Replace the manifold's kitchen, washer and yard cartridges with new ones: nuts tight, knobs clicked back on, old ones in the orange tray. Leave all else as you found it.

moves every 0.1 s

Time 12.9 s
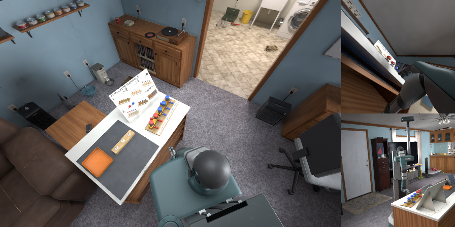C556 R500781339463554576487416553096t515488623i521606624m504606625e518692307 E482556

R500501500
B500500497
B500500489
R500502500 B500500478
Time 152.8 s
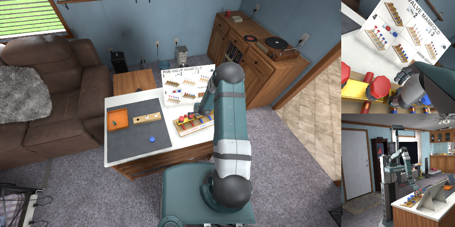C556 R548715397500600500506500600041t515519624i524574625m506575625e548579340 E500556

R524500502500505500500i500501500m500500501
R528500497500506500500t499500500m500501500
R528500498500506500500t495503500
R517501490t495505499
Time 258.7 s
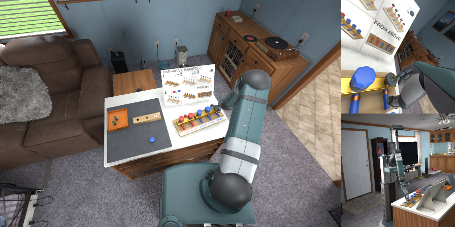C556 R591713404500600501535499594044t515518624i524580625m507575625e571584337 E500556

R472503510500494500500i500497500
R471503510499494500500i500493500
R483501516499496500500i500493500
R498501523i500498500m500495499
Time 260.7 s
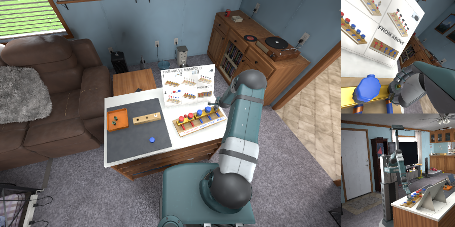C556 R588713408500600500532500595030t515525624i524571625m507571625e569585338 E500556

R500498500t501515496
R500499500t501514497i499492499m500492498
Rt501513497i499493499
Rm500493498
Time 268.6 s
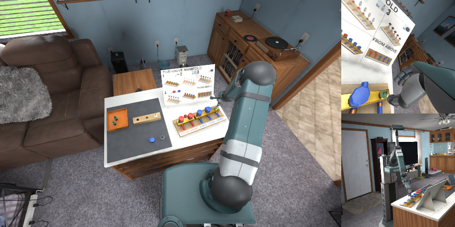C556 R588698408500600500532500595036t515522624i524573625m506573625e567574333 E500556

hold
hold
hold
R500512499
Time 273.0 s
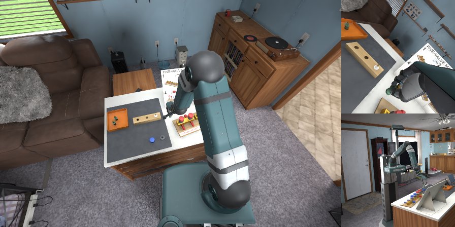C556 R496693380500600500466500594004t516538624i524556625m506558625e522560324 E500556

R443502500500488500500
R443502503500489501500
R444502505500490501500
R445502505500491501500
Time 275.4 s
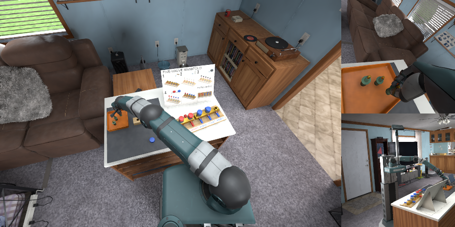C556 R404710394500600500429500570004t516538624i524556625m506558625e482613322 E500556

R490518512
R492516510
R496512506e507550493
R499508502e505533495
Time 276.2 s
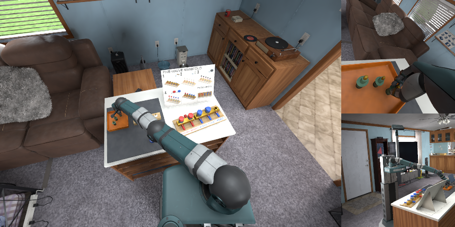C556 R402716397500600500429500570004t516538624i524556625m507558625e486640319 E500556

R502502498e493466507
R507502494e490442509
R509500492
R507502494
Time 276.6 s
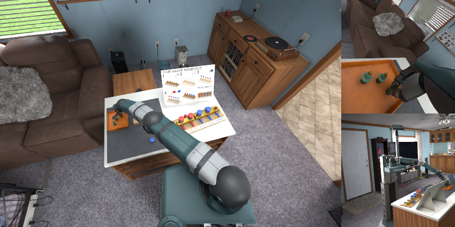C556 R404717394500600500429499570004t516538624i524556625m507557625e483625322 E500556

R502503498
R500504500
Rt500508498i499497499m499495498
R500502500t500503499i500499500m500498499
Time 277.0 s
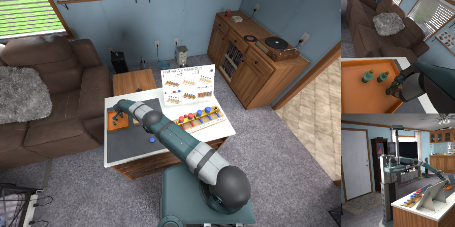C556 R405718394500600500429500570004t516537624i524556625m506558625e483624322 E500556

Rt500499500i500501500m500501500
Rt500497500i500503500m501503500
Rt500495500i500505500m500505500
Rt500491500i500509500m500509500
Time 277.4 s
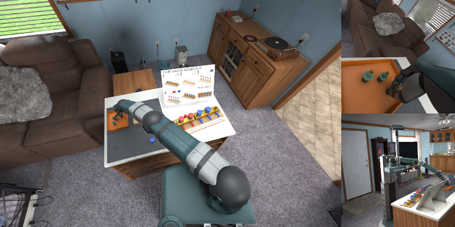C556 R405718394500600500429500570012t516533624i524560625m507561625e483624322 E500556

Ri500510500
Rt499495500i500507500m500504500
Ri500502500
Rm500499500
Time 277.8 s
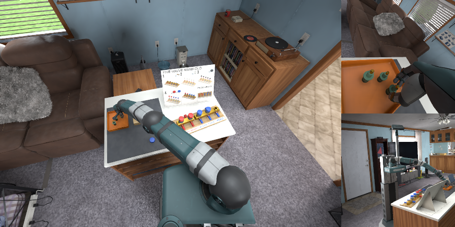C556 R405718394500600500429500570025t515527624i524568625m507567625e483624322 E500556

hold
Ri500499500
hold
R500500500t500499500i500500501m500501500
R500491500i500501500
R501480500t500498500i500502500m500502500
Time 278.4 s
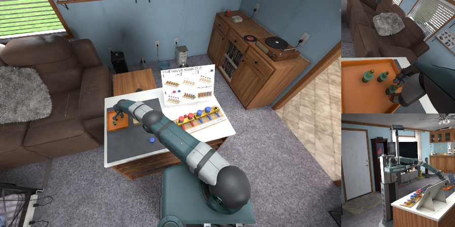C556 R405717394500600500429500570026t515526624i524567626m507567625e483622322 E500556

R509472501500501500500m500502500
R521470500500502500500t500498500i500502500m500502500
R536479499500504500500
R547492500499505500500i500501500m500501500
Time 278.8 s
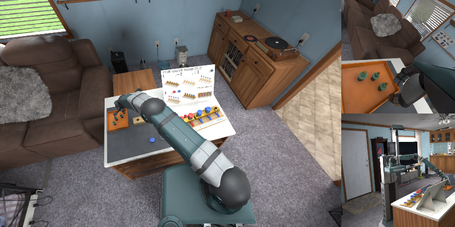C556 R413705394499600501431499573030t515525624i524569625m507569625e485602324 E500556

R552499500499506499500
R552500500499506499500t500499500i500501500m500501500
R553500500499507499500m500501500
R553500501500507500500t500498500i500502500m500502500
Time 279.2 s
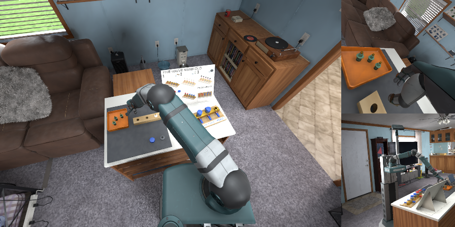C556 R435705394500600500438500579031t515524624i524570625m507570625e493589326 E500556

R553500501500507500500
R553500501499507499500
R552500501499508499500
R550500500500508500500t501499500i500501500m500501500
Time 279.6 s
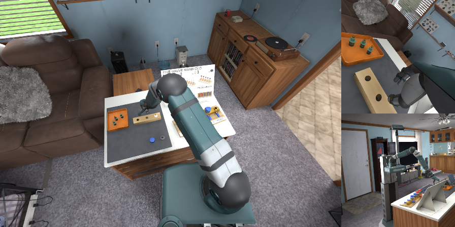C556 R457704394500600500448500585034t514522624i524572625m507572625e502580329 E500556

R543500500500507500500
R534500501500505499500
R520502501
R508503501
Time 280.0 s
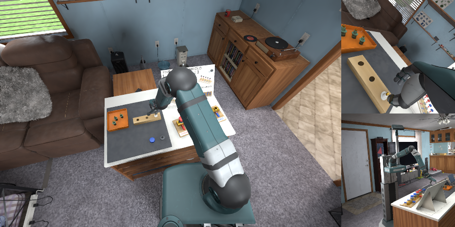C556 R471704394500600500454499589036t515522624i524572625m507572625e508576330 E500556

R502503501
hold
hold
hold
hold
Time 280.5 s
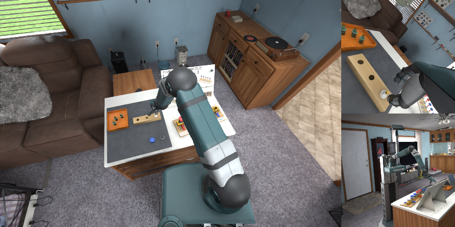C556 R471704394500600500454500589036t515522624i524572625m507572625e508577330 E500556

R500513500
R500523499m500499500
R500524499t500504500i500498500m500497499
R500518500i500496500m500495500
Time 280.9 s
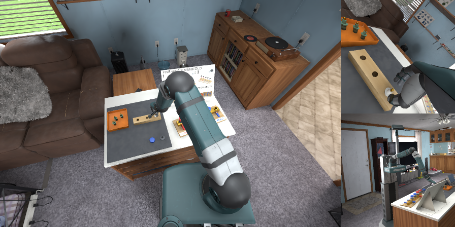C556 R471712394500600500454500589033t515523624i524571625m507571625e507582332 E500556

R501513500500501500500i500495500
R501509499t500501500i500499500m500499500
R500506500t500505499i499498499m500498499
R499506500500500500500t500503500i500495500m500496500
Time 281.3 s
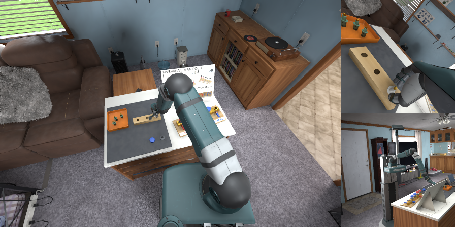C556 R471715394500600500454500589025t516527624i524568625m507567625e507585333 E500556

R500508500i500496500
R500509500t500502501i500497501m500496501
R500507500t499503500i500496500m500495500
R500504500t499504500i500495500m500495500
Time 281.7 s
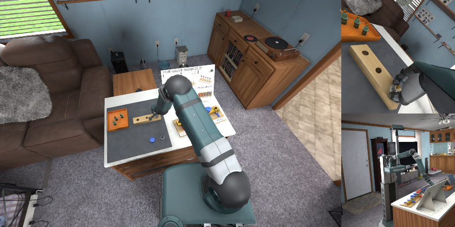C556 R471718394500600500454500589017t515530624i524563625m507562625e506588334 E500556

Rt500504500i500494500m500494500
Rt500504500i500495500m500495500
Rt500504500i500495500m500495500
Rt500504500i500494500m500499500
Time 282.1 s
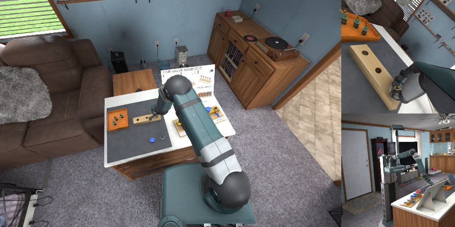C556 R471718394500600500454500589008t515534624i524557626m507557626e506588334 E500556

R500500499t500499500i500494500
R500493499t500501499i500499499m500498499
R500484500t500506498i499498498m499494497
R500477500t501510497i499498498m499493497
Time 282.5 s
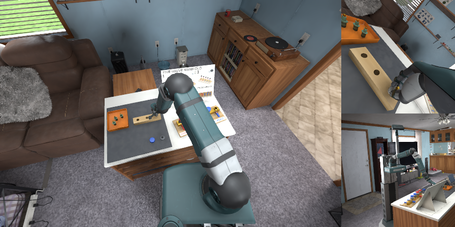C556 R471713394500600500454500589006t515534624i524554625m506556625e507585333 E500556

R502473499m499495498
R507466496500501500500i499497499
R516463493500502500500
R531472486500504500500i499496499m500495498
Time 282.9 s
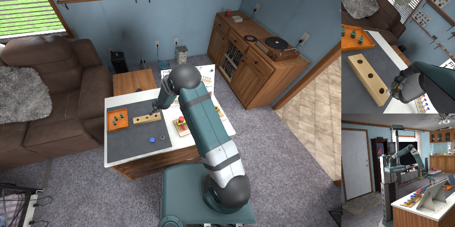C556 R476699391500600500456499590005t515536624i524555625m506556626e510572329 E500556

R543485480500506500500t500509498m500494498
R550493478499508500500t500510497i499495498m500493497
R552495480499509500500
R554496487499510500500
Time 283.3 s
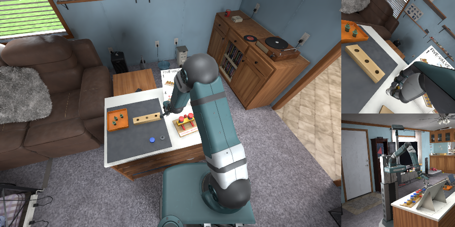C556 R497695382499600500468500595004t515536624i524554625m506556626e519562326 E500556

R556497494500511499500
R558498501500512499500
R558499506500513499500
R557500511499513499500
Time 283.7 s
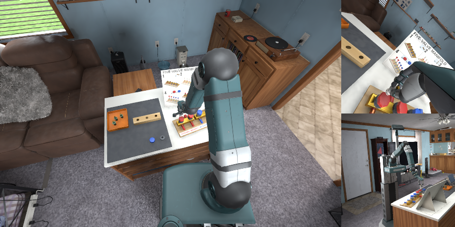C556 R520694383499600500485500599004t515536624i524554625m506556626e531559326 E500556

R556500515499513499500
R556500518500512499500
R556501520500512499500
R556501520500512500500
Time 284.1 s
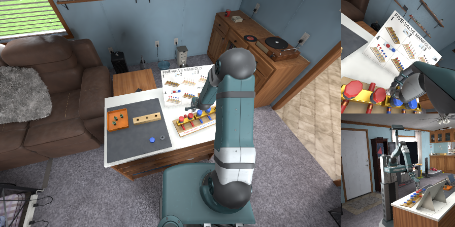C556 R542694391500600499503501600004t515536624i524554625m506556626e543560328 E500556

R556501520501512500500
R555501520501511499500
R555501520500510499500
R555501520500510499500
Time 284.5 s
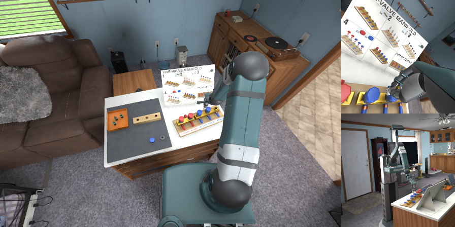C556 R565694399500600500519500598004t515536624i524554625m506556626e554564330 E500556

R554501520500509500500
R553503519500509500500
R550505518501508499500
R534513511501505499500
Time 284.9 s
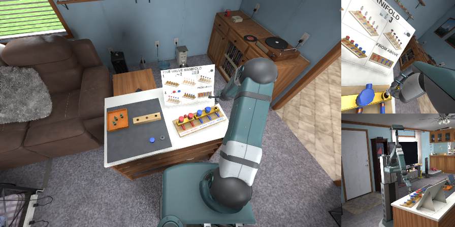C556 R585695408500600500531500595004t515536624i524554625m506556626e564569331 E500556

R516520504
R505517501
R502509500500500500500
R501503500
